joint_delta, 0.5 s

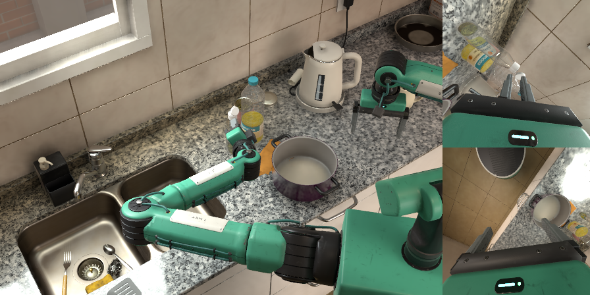R joints 114 6 -85 87 -66 98 -96, 493 93 1255, 0 0 -100, 0 100 0, 110. L joints 40 83 -55 124 -6 -59 34, 606 501 1090, 92 34 -18, -2 50 86, 18. Torso joints 676. Camera -682 246 2372, 67 16 -72, 21 -98 -2

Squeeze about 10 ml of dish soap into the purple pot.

L484435549507600360731520
